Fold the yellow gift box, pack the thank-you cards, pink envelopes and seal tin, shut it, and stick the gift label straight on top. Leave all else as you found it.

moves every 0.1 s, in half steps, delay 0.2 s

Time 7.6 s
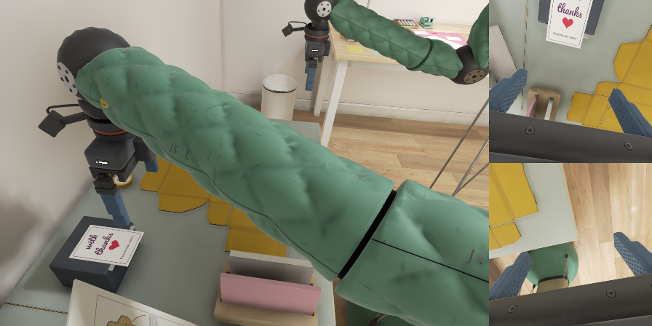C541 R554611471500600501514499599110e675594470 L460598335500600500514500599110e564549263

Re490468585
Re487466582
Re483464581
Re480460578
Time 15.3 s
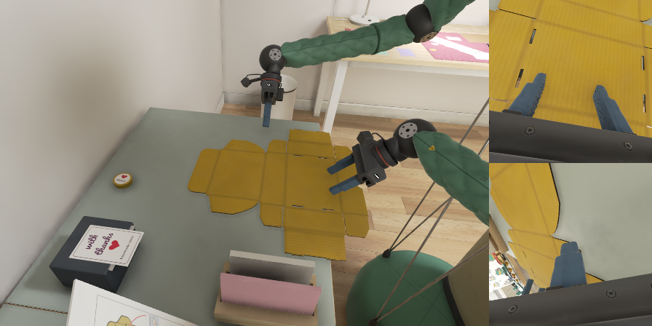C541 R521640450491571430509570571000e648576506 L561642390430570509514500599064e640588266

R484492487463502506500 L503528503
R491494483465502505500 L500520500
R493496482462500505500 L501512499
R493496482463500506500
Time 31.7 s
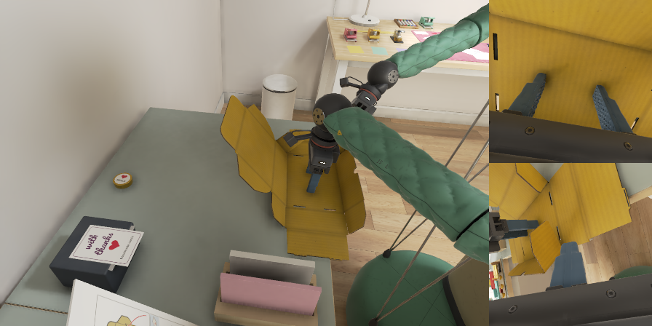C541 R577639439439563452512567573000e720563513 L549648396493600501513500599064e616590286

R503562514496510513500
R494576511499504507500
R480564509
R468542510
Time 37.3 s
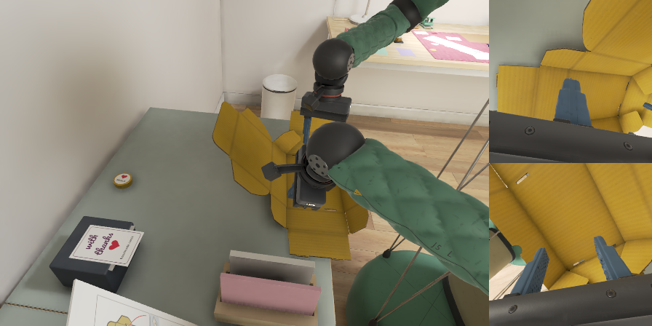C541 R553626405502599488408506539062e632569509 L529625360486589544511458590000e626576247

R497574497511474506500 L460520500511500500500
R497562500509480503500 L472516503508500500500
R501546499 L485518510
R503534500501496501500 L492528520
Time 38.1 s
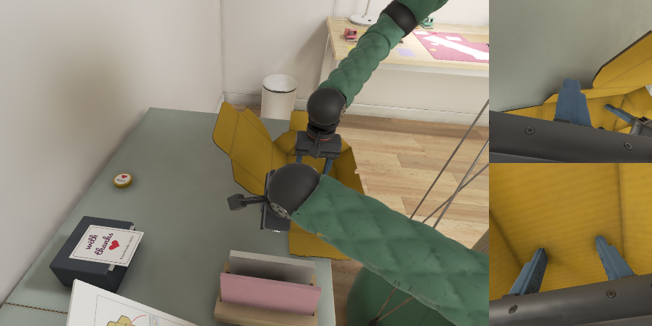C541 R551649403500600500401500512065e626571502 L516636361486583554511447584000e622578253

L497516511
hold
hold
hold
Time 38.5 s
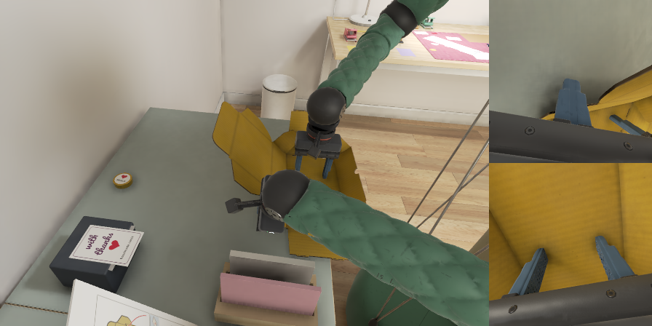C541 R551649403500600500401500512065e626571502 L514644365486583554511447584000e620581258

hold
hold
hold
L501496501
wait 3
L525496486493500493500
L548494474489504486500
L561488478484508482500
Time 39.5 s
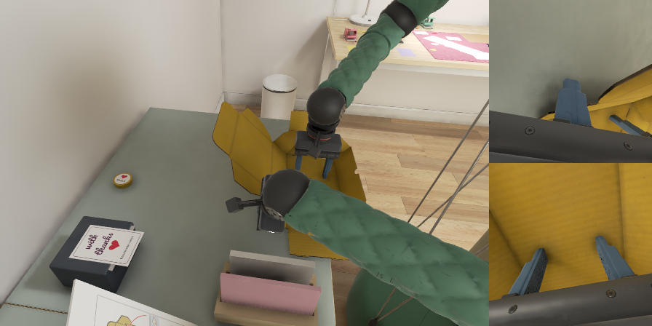C541 R551649403500600500401500512065e626572502 L514643365486583554511447584000e620581258

L565486491486510480500
L568480513488510483500
L560472533493506487500
L549474556
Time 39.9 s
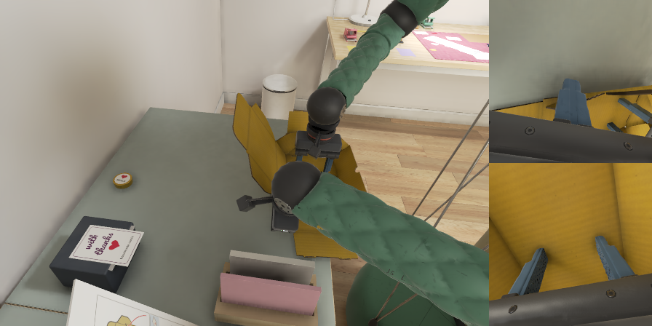C541 R551649403500600500401500512065e626571502 L525641362498588547509454588000e621579254

L533480569
L515490571
L499500561500502500500
L496502541
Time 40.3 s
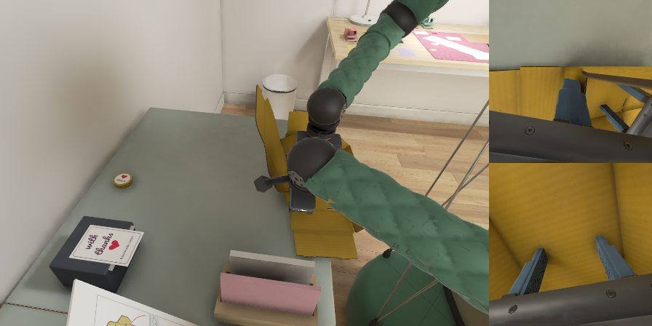C541 R551649403500600500401500512065e626571502 L535637371504590544508456590000e621581258

L499498510
L500482480
L498466456
L501454439501498501500
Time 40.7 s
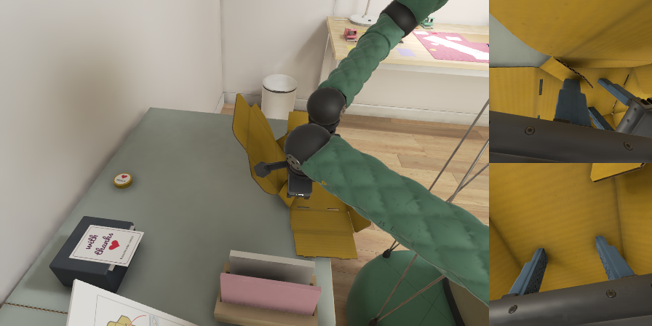C541 R551649403500600500401500512065e625571502 L535637379504590543509456590000e619583264

L510452429501498504500
L537470439502494510500
L566492455503490517500
L587508465503488523500
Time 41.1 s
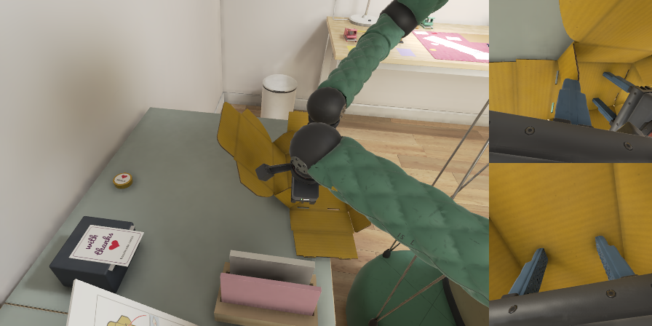C541 R551649403500600500401500512065e626571502 L535629368502590544509456589000e621579253

L594514466503488525500
L599516468505488527500
L599516468506486525500
L597514466506486525500
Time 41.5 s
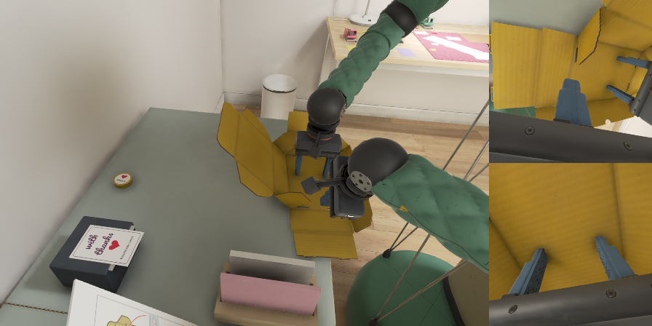C541 R551649403500600500401500512065e626571502 L551630359486588545508455589000e642575240

L594516469505486527500
L580520481503490523500
L565528494503492517500
L533546518502494510500
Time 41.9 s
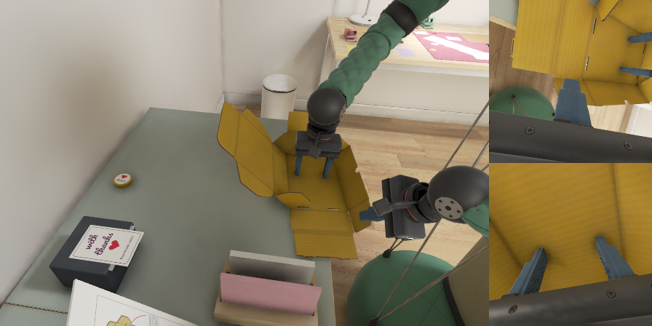C541 R551649403500600500401500512065e625571502 L571633352466582546508453588000e671569233

L510564538
L488560544
L476544533
L469508515499502496500
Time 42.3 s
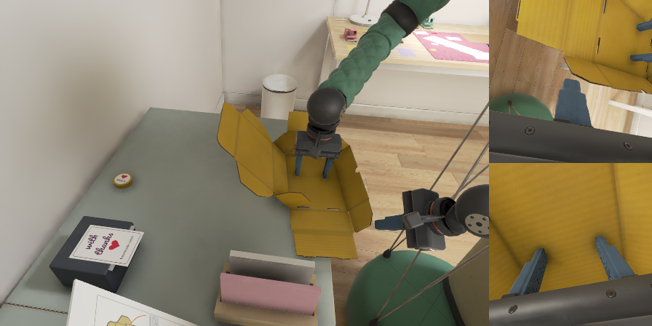C541 R551649403500600500401500512065e625571502 L579643355457578546509453588000e685571240

L463476498500506492500
L455460495498510484500
L452462503497512477500
L455464518497514475500
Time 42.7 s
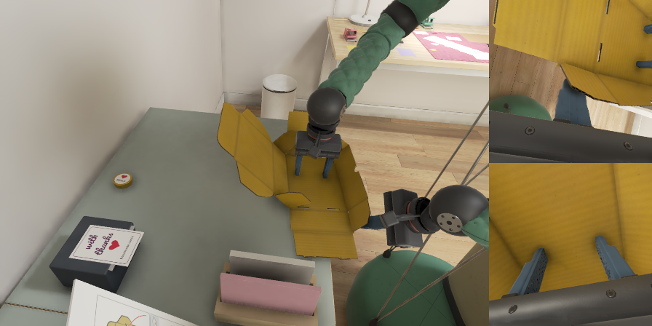C541 R551649403500600500401500512065e625571502 L573646358460579546509453588000e678575243

L462468530497514472500
L476476538497516472500
L484480545497516472500
L495488548497514472500
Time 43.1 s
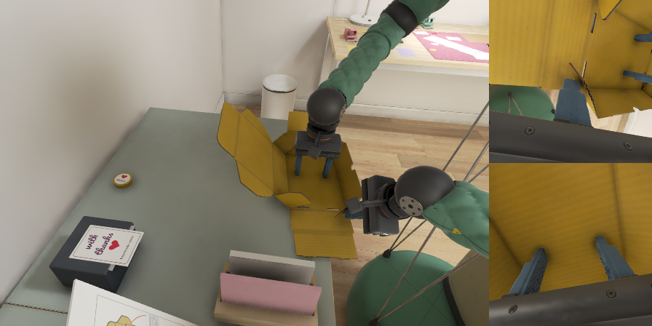C541 R551649403500600500401500512065e625571502 L564640361479585547509453588000e656576240

L502492552498514473500
L513500552498514476500
L516502546498510482500
L513502530500506489500
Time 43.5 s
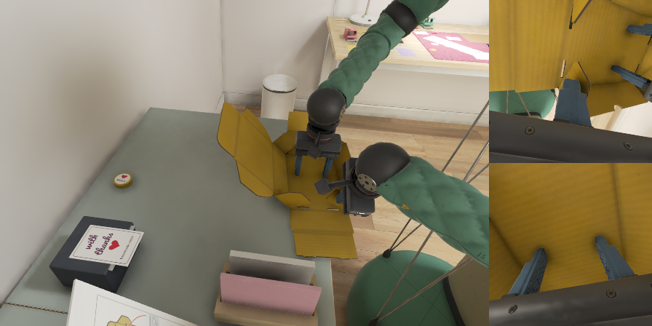C541 R551649403500600500401500512065e625571502 L561637371501588547508453588000e640580248

L506498511
hold
hold
hold
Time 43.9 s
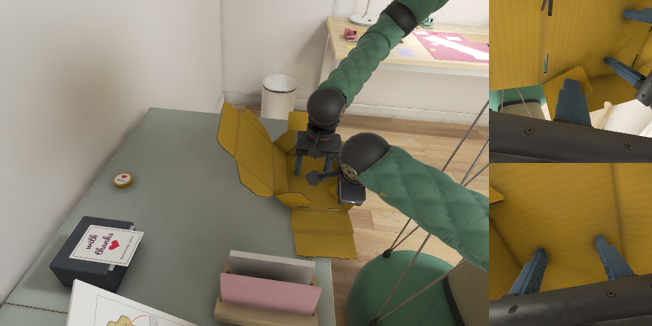C541 R551649403500600500401500512065e625571502 L563638377511588546509453588000e635582253

hold
L501500501
hold
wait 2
L501500499
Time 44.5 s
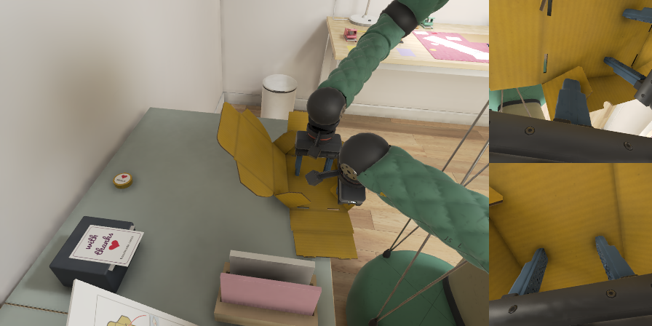C541 R551649403500600500401500512065e625571502 L563638377511588546509453588000e635582253

L500498494499500499500
L500482477
L497464458
L496454441501500501500
L495452434503498506500
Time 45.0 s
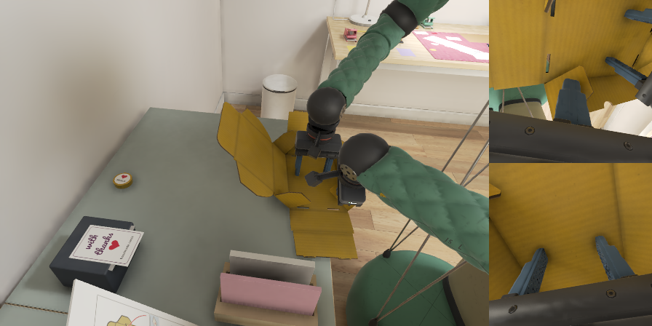C541 R551649403500600500401500512065e625572502 L563637375512588546508453588000e635581252

L501470445506492511500
L507494462510486518500
L511514477514482522500
L511518480514480525500e577488475
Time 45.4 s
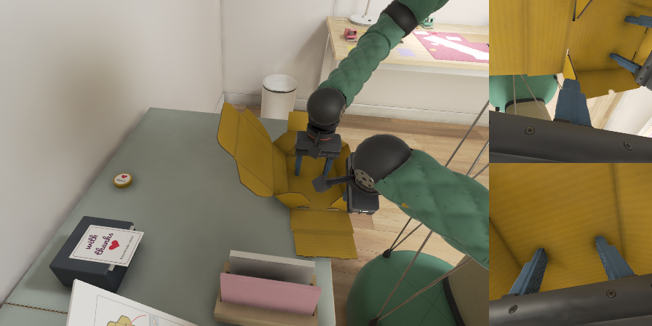C541 R551649403500600500401500512065e626571502 L562629362507588548508452587000e639574240

L511520480514478528500e585490482
L511522480516476530500e592492489
L511522480516476530500e596494499
L512520479516478530500e598496509
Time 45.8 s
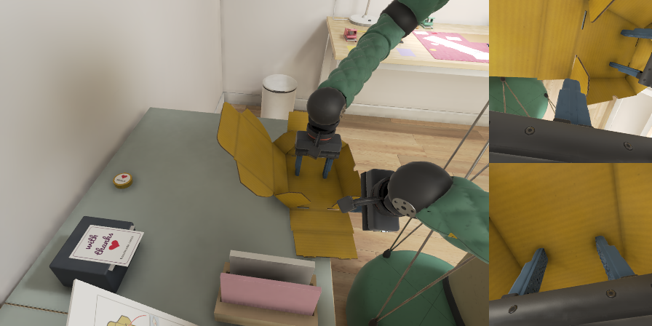C541 R551649403500600500401500512065e625572502 L564632358486582556506445583000e655571234

L512518479514478528500e598498517
L511520477516476527500e598500526
L511518477517476528500
L511520477514478528500
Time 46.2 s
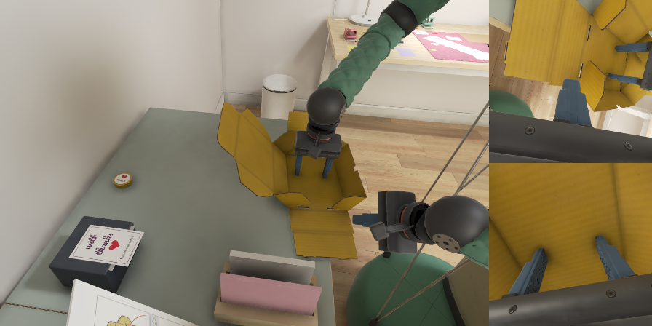C541 R551649403500600500401500512065e625572502 L566637353461570560505437577000e675570234

L510530479512482522500
L505546483509486517500
L498566487506492511500
L491578492
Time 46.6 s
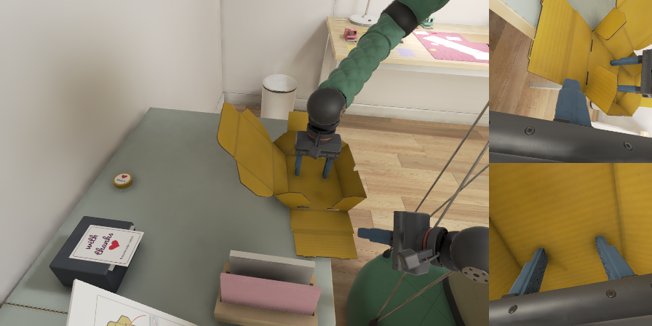C541 R551649403500600500401500512065e625572502 L568642348441555559506430571000e692569240

L476562496
L462536502
L465504505
L475480509
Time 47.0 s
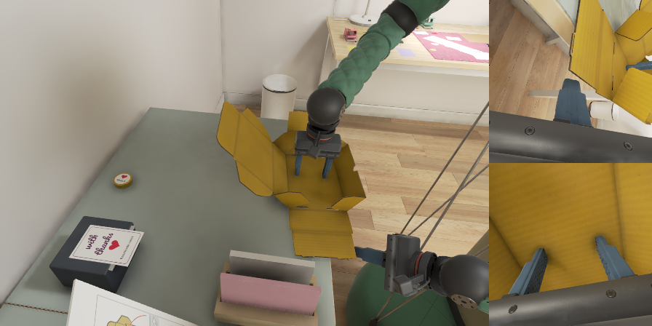C541 R551649403500600500401500512065e625572502 L566656346436550559507428569000e688572243

L489452517501500499500
L499432524504500499500
L503418525507500499500
L503422523508502497500
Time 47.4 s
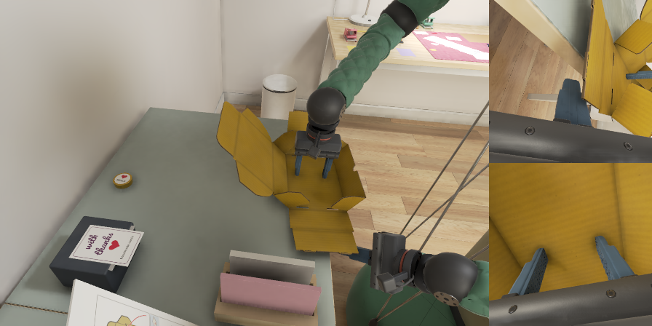C541 R551649403500600500401500512065e625572502 L560653348436550559507428569000e685574244

L502438518503506494500
L502456518497510492500
L503474523490514490500
L505480527484516487500
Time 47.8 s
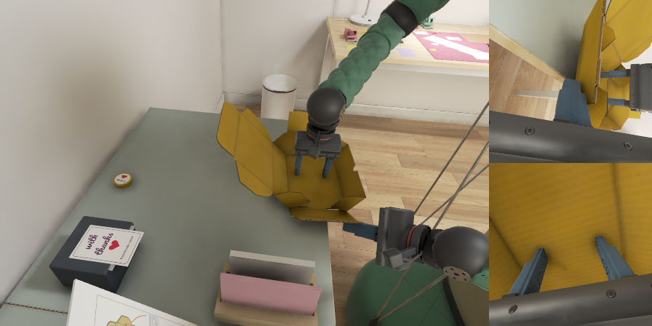C541 R551649403500600500401500512065e625572502 L560638352439549562506425566000e686573242

L505488530483516486500
L505494530481516485500
L502500530481516485500
L502500530480514483500
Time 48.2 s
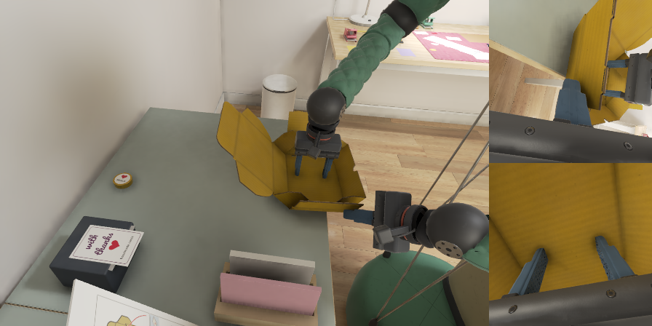C541 R551649403500600500401500512065e625572502 L561634357450560562507431572000e679573240

L502500530480514483500
L502502533480514483500
L500502531481514485500
L502504533481512485500
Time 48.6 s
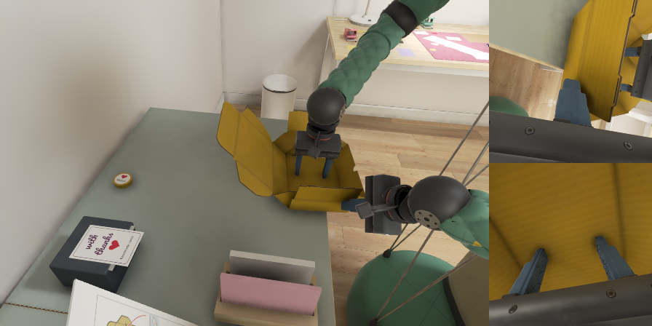C541 R551649403500600500401500512065e625572502 L561634362464573558507441580000e668576242

L503512537483510486500
L503514542486508489500
L503510531
L502504510499500499500
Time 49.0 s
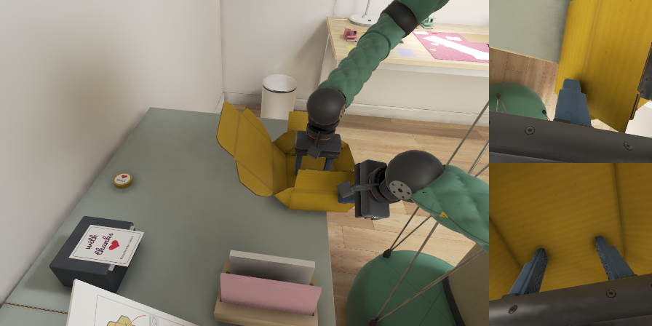C541 R551649403500600500401500512065e625572502 L561635369478584550509450586000e657580247

L498496487507498501500
L493488468516496501500
L484480454521496504500
L473476451523494508500
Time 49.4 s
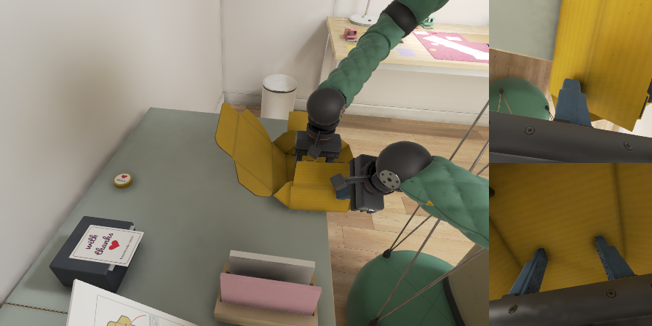C541 R551649403500600500401500512065e625572502 L561636371481585549509452587000e654581249

L454472458523488514500
L436470465521482518500
L427470468519480521500
L426470470517480522500
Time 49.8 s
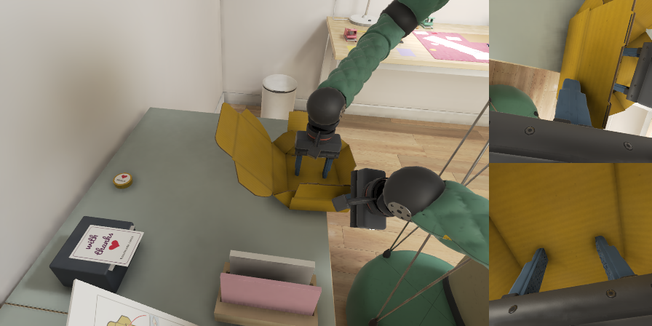C541 R551649403500600500401500512065e625572502 L555632361473575560508439579000e657575239

L437476472516482518500
L453484474511486514500
L470500471507492510500
L487512470
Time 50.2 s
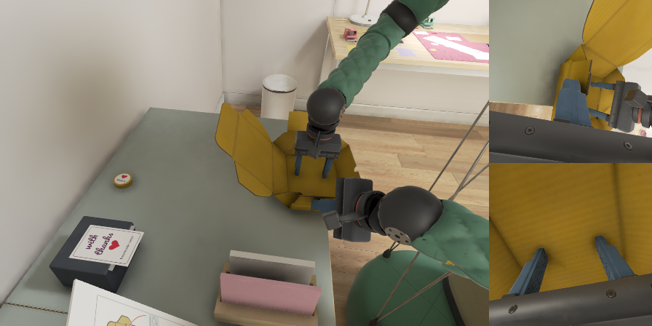C541 R551649403500600500401500512065e625572502 L540626355455562564507430572000e660575239

L497512480
hold
hold
hold
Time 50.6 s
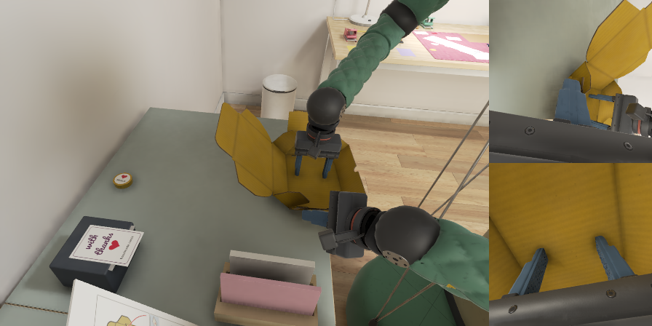C541 R551649403500600500401500512065e625572502 L536628349451558565507428569000e659573236

hold
hold
L501496501
L503496503
hold
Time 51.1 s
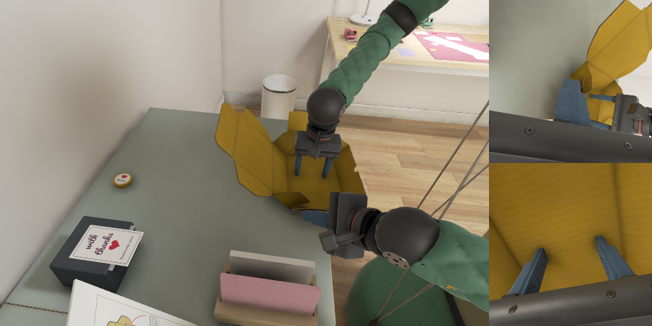C541 R551649403500600500401500512065e625572502 L536628349451558565507428569000e659573236

hold
hold
R504484504500498500500
R504456504500496500500
R501420507499494501500
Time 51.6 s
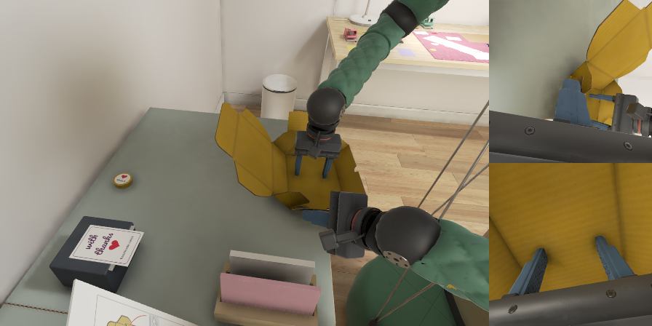C541 R551648403500600500401500512065e625572502 L536628349451558565507428569000e660573236

R503400511499494501509
R505400527500494500500
R506420548500494500528
R505446575
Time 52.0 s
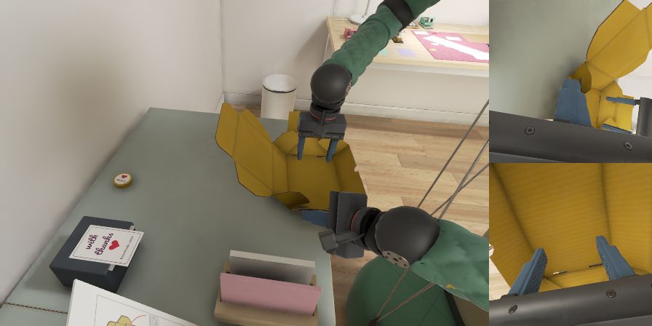C541 R551632405499600500400499508074e624568507 L536628349451558565507428569000e660573236

R505470595500498500514
R507490590
R505500578
R503520542
